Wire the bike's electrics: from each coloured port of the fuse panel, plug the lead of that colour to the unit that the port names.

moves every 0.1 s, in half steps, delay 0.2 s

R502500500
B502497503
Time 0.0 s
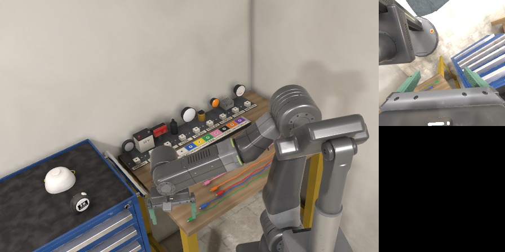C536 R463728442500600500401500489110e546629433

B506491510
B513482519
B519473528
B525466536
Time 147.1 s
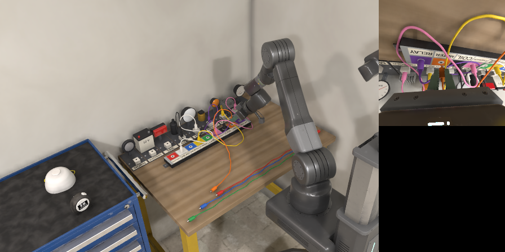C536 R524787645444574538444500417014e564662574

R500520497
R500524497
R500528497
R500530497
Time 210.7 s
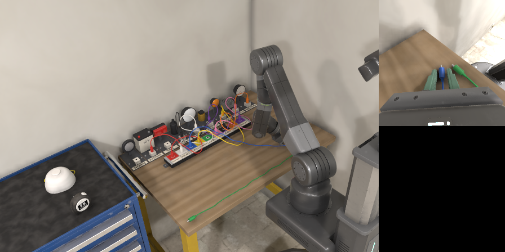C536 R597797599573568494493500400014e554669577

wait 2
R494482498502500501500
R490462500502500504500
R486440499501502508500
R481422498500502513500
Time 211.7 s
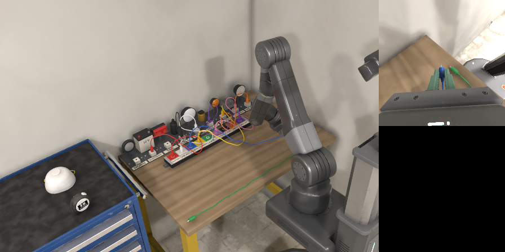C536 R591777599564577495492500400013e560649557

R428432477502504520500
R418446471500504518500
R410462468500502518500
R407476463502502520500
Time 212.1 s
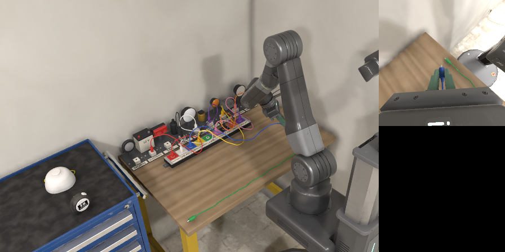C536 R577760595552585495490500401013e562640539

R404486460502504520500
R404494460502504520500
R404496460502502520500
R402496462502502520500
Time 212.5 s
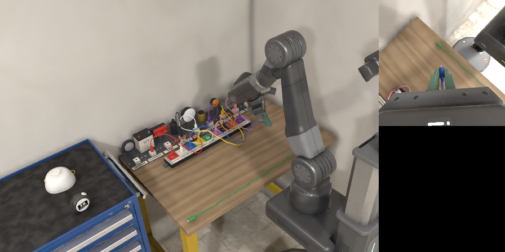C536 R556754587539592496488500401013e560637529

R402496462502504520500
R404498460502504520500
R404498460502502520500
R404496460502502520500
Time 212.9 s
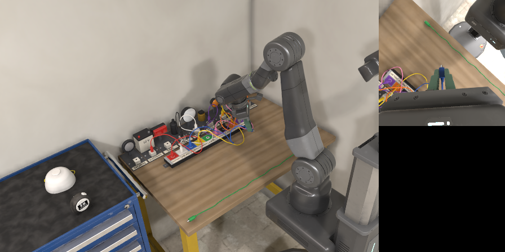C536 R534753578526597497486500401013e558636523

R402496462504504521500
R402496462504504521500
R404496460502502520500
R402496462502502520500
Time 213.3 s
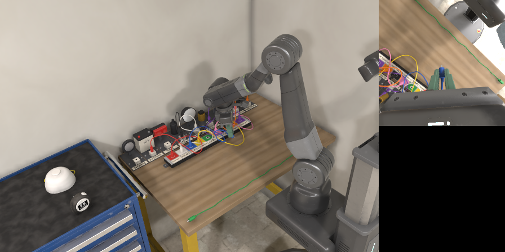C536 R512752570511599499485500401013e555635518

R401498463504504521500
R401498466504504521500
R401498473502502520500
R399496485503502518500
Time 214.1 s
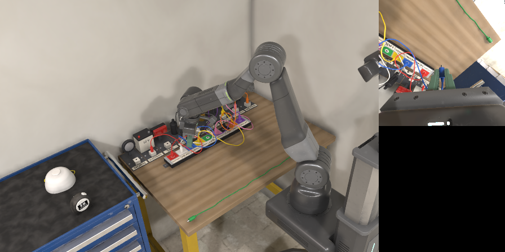C536 R467750558482598504481500402013e540640515

R408500546505502519500
R412500554504502521500
R414500558504502521500
R415504560505504519500
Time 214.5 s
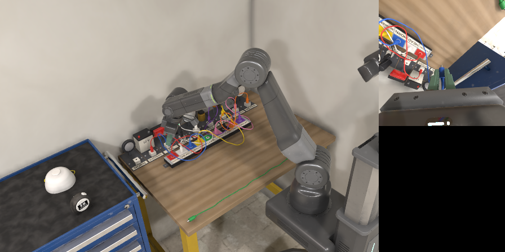C536 R445750566468595506480500402013e530647520

R418514559506504521500
R419526558506502521500
R424544552505502519500
R432560545505502519500
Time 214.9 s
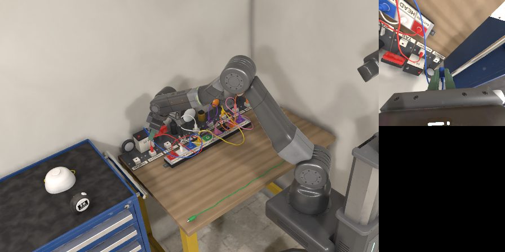C536 R426752579455589510478500403013e518657528

R444574537506502521500
R454584527506504521500
R468582517505504519500
R481574510503502515500
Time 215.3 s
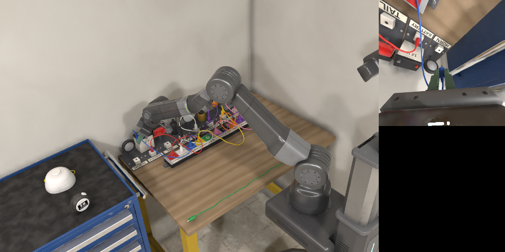C536 R411767587443581514477500403013e507671534

R491556505504502511500
R495538503502500507500
R497522500500500503500
R502510501
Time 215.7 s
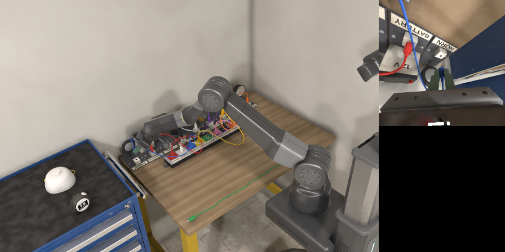C536 R406781589435574517475500403013e502679537

R503504500
hold
hold
hold
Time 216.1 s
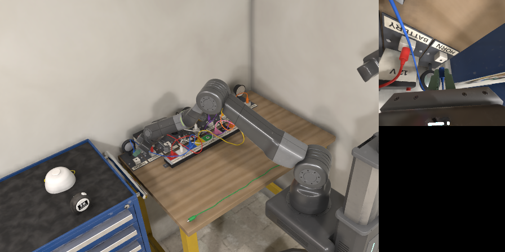C536 R406784590434574517475500403013e501680537

hold
hold
R504496501
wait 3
R500506500
R500514500
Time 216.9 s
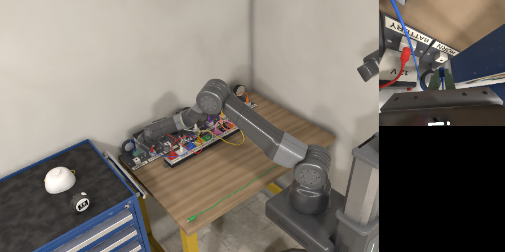C536 R406784590435574517475500403013e501680537

R500514500
R503512500
R503516500
R503520500
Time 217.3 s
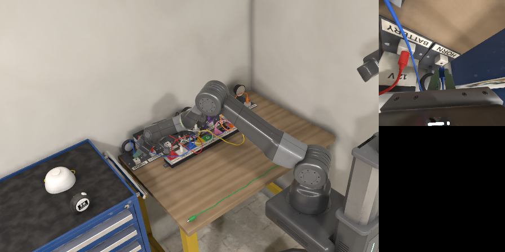C536 R405787590434574517475500403013e500682538

R503522500
R503530500500500500500
R503528500
R503524500
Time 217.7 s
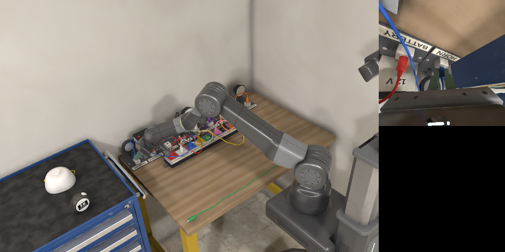C536 R405790590433572518475500403013e499684538

R503514500
R503504500
R503502500
hold
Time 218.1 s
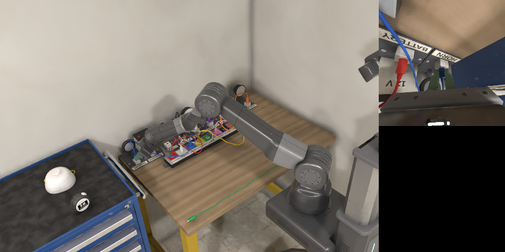C536 R405790590433572518475500403013e499684538

hold
R503498500500500500500
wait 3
R503498500500500500510
hold
hold
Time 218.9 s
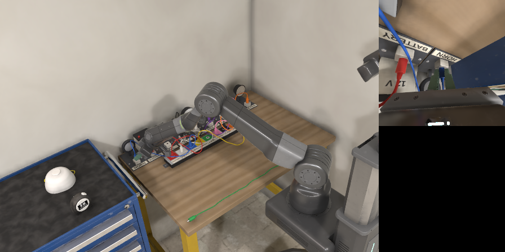C536 R405790590433573517475500403013e499684538

hold
R504494498500500500509
R508484499
R514472499500502497500
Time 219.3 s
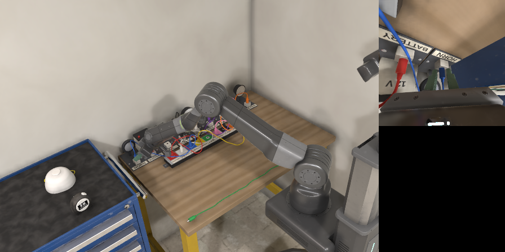C536 R406790590434573517475500403032e500683538

R521460496498504496500
R525450492498510493500
R529438493497518487500
R530434491494524485500
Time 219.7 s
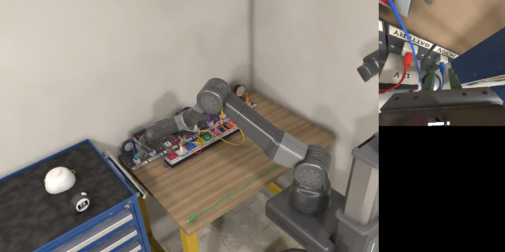C536 R409782589437575519471500404032e503676535

R532436490493528484500
R534438487491530482500
R536440481490530481500
R540444476488532483500
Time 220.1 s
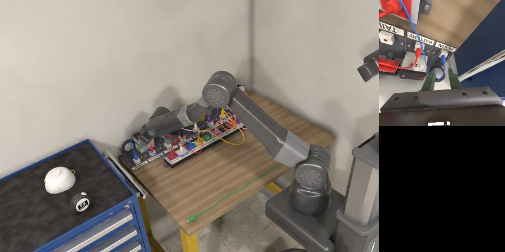C536 R416768587452583526452500412032e509667529

R541448469488532483500
R543454463485530483500
R544462459484530485500
R544470453484530485500
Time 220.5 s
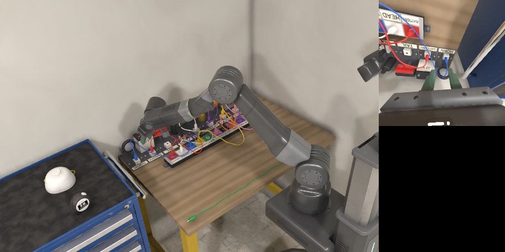C536 R425757580470591527433500426032e514660523

R543478447484530485500
R544486446483530486500
R544492443482530488500
R542496442480530489500
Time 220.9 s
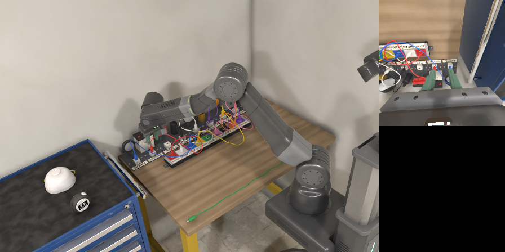C536 R434752569486597521417500444032e517655519

R542498442481530492500
R544500440481530492500
R541502440481530492500
R541502440479530494500
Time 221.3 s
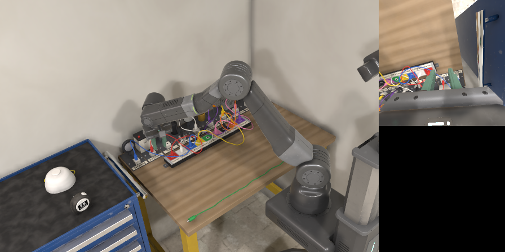C536 R443751556497600509406500465032e521652515

R541502440478530495500
R542500442477530497500
R542500442478530498500
R541500440478530498500
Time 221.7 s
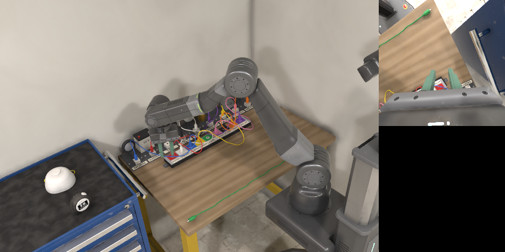C536 R452752543501600493401500488032e525648513

R541500440477530499500
R541500443479530501500
R542502442479530504500
R541506440479530504500
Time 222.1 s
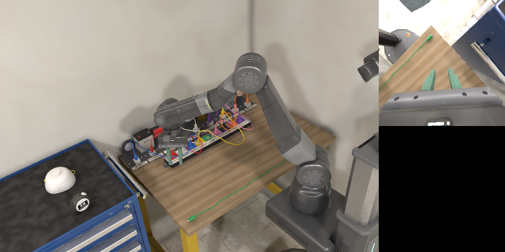C536 R461753530497597477401500511032e533644511

R538510441479530504500
R535516441479530506500
R533524444480528509500
R527532447480528509500
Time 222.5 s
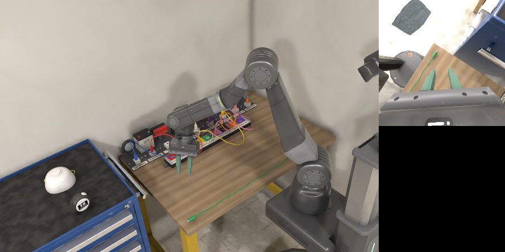C536 R469756516487592463406500534032e541639509

R519542451481530510500
R513550456481530510500
R508556462481530510500
R500562472483530512500
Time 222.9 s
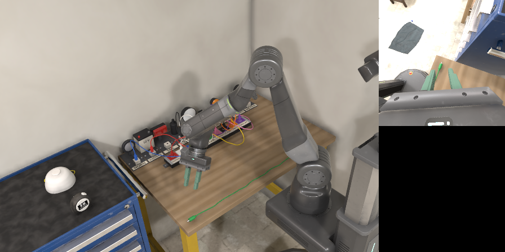C536 R473765505471584455416500555032e541639509

R495564478483530515500
R491562482485528516500
R490554490489526514500
R492542494490522512500
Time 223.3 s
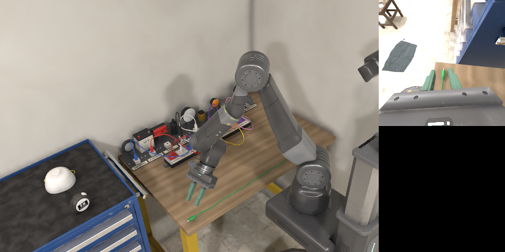C536 R472779499452575454431500572032e529646514

R494530495492516509500
R495520496495510506500
R497510497
R500504500
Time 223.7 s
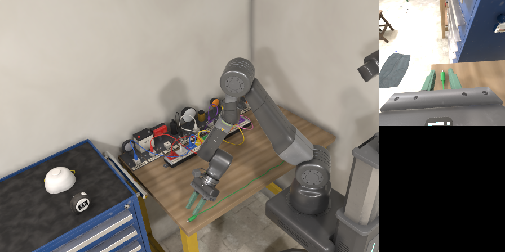C536 R470787498441569457441500581032e520653520

hold
hold
R504516501500500500493
R506534502
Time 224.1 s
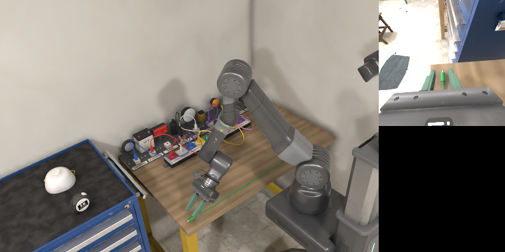C536 R470788498441568457441500581032e519654521

R504536501
R503530500
R503520500
R503510500
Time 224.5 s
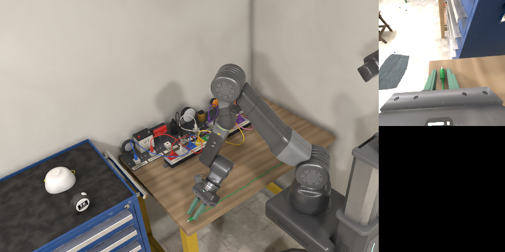C536 R470795498441568457441500581025e513661525

hold
hold
R503498500500500500475
hold
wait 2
